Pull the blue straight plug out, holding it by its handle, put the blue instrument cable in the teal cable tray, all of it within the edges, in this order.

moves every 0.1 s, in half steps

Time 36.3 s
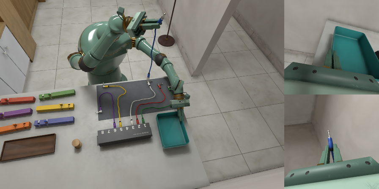C557 R529598401583462459462515409012e439674410 L580728352515551415402500482003e553716467

hold
hold
hold
hold
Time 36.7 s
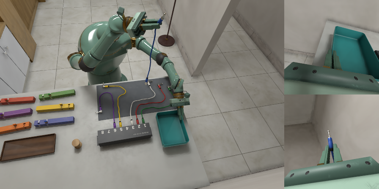C557 R529598400583462459462515409012e439675410 L580727353515551415402500483003e554716468

hold
hold
hold
hold
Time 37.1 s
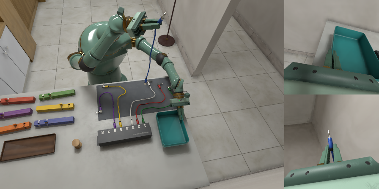C557 R529598400583462459462515409012e439674410 L580727353515551415402500483003e554716468

hold
hold
hold
hold
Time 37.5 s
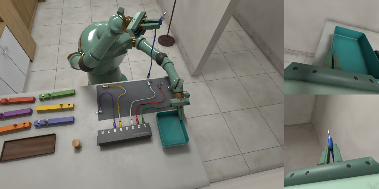C557 R529598400583462459462515409012e439674410 L580727353515551415402500483003e554716468

hold
hold
hold
hold
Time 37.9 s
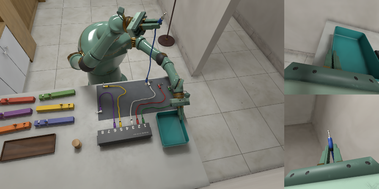C557 R529598400583462459462515409012e439674410 L580727353515551415402500483003e554716468

hold
hold
hold
hold
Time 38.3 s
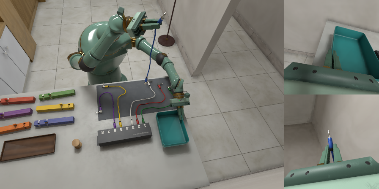C557 R529598400583462459462515409012e439674410 L580727353515551415402500483003e554716468

hold
hold
hold
hold
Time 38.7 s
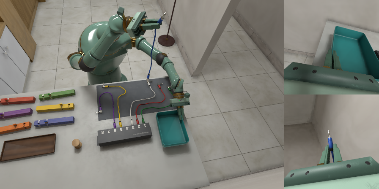C557 R529598400583462459462515409012e439674410 L580727353515551415402500483003e554716468

hold
hold
hold
hold
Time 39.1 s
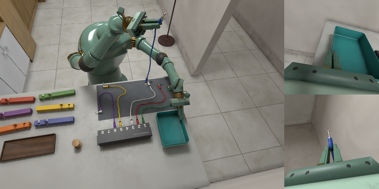C557 R529598400583462459462515409012e439674410 L580727353515551415402500483003e554716468

hold
hold
hold
hold
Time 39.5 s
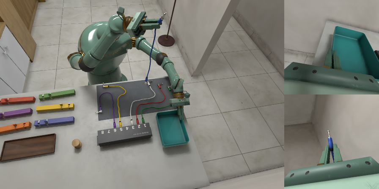C557 R529598400583462459462515409012e439674410 L580727353515551415402500483003e554716468

hold
hold
hold
hold
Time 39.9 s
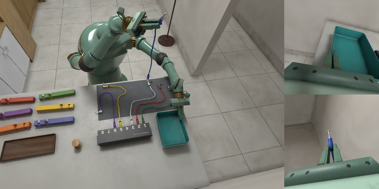C557 R529598400583462459462515409012e439674410 L580727353515551415402500483003e554716468

hold
hold
hold
hold
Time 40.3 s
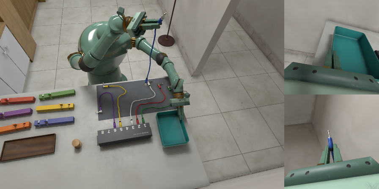C557 R529598400583462459462515409012e439674410 L580727353515551415402500483003e554716468

hold
hold
hold
hold
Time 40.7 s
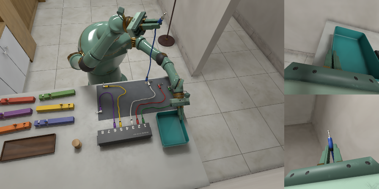C557 R529598400583462459462515409012e439674410 L580727353515551415402500483003e554716468

hold
hold
hold
hold
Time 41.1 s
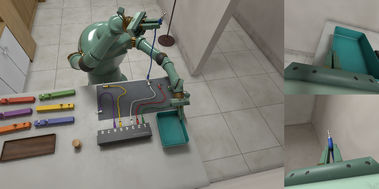C557 R529598400583462459462515409012e439674410 L580727353515551415402500483003e554716468

hold
hold
hold
hold
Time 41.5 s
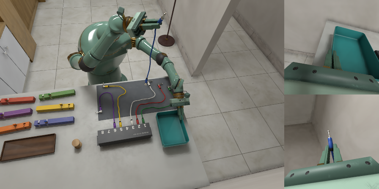C557 R529598400583462459462515409012e439674410 L580727353515551415402500483003e554716468

hold
hold
L498494513
L496492527498498501500e534500533
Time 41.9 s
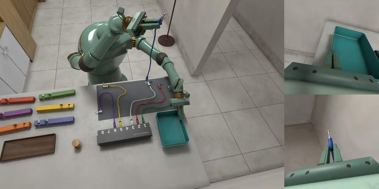C557 R529598400583462459462515409012e439674410 L580727353515551415402500483003e555716469

L492492551498494501500
L486492572498492501500
L486494589500490500500
L485492594501488502500
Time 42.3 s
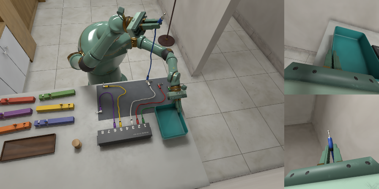C557 R529598401583462459462515409012e438674410 L578726367521550416403501476003e568717483

L482492597501488502500
L479492596501488502500
L472494592501488502500e527490567
L464494588500488500500e520484561
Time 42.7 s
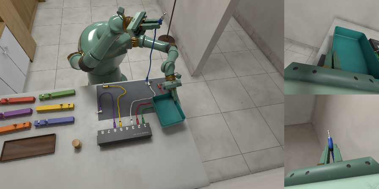C557 R529598400583462459462515409012e438674410 L573725387528550418405500468003e576716499

L457496586500488500500
L453498586501488502500
L452498584501488502500
L450498584500488500500
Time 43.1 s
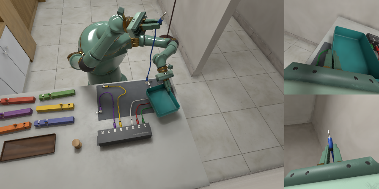C557 R529598400583462459462515409012e438674410 L564725405535550421409500459003e578714510

L452496582500488500500
L449498574500488500500
L446498554502488499500
L443498532502490499500e490466470
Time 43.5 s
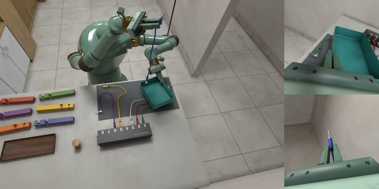C557 R529597401583462459462515409012e438674410 L553725420542550424413500451003e579711513

L441496505500490500500e482460447
L437496488500492500500e473456431
L439496481500492500500e469464428
L445498481498494501500e466468436
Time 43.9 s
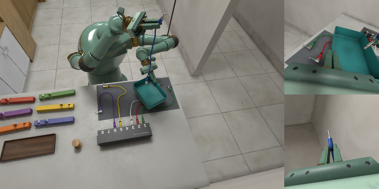C557 R529597400583462459462515409012e438674410 L541724418547550428416501446003e574702500

L459498484498496501500e475474456
L474498492e483484474
L487498498e489494487
Le497498497
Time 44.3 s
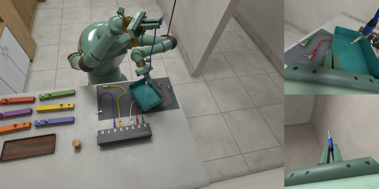C557 R529598400583462459462515409012e439674410 L535725416549550428417500444003e569698493

Re494494500 L498496501500500500500
hold
hold
hold
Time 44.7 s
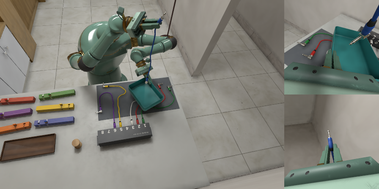C557 R529597401583462459462515409012e438674410 L534724416549550429417501444003e569698493

hold
hold
hold
L501498502498498501500
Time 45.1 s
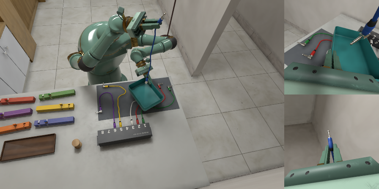C557 R529598400583462459462515409012e438674410 L534725416549550429417501444003e569698493

hold
hold
hold
R500516494497506505500
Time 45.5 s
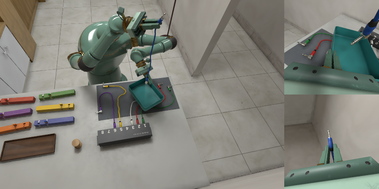C557 R529598401583462459462515409012e438674410 L535725416549550429418500443003e569698493

R501538483494514508500
R504562467489520512500 L498498501
R504578456486524515500
R505584452485524518500
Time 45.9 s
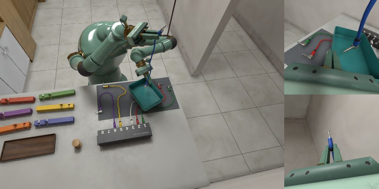C557 R530610394580466451449505414012e437680404 L535725416549550429418500443003e569698493

R503584453487524519500e487536468
R503584453487522519500e488536470
R502584451487520519500e484538472
R504586450490518520500e485532475
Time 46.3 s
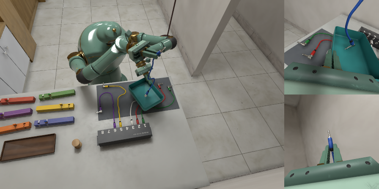C557 R531628383575471441436489424012e434688398 L535725416549550429418500443003e569698493

R502584455491516522500
R499586460491514524500
R498590463494512525500
R497590467496510527500e483526482
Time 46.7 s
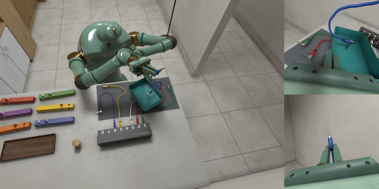C557 R531647374573479435432473432012e431696393 L535725416549550429418500443003e569698493

R495592474499508530500e482520485
R494594481503506533500e483518487
R494594487507502533500e484514489
R492592496512498536500e484512491
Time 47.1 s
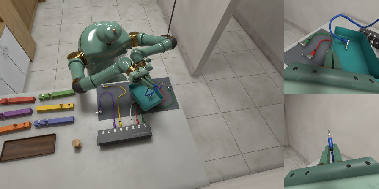C557 R530667369573497432437459434012e427700390 L535725416549550429418500443003e569698493

R491590503514496535500e485506492
R492584513516494535500
R491578516520492533500
R492572522523490530500
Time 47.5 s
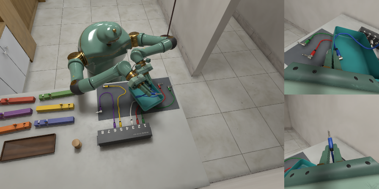C557 R529686370573523436451452427012e424701388 L535725416549550429418500443003e569698493

R492568526523490530500
R493564528524488528500
R493556528525488523500
R496536518516492516500
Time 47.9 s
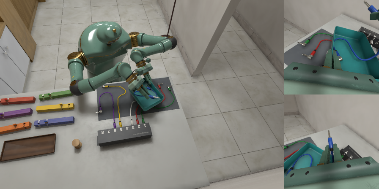C557 R527700375571547448467457416012e423702388 L535725416549550429418500443003e569698493

R498512507506496506500
hold
hold
R496524514511494509500
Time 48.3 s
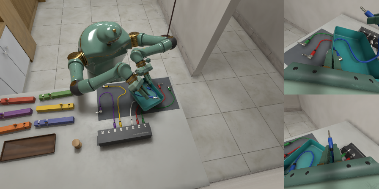C557 R527702376571551451469459414012e423702388 L535725416549550429418500443003e569698493

R494548527523488518500
R494558532528484520500
R494552534529484518500
R494550534529484518500
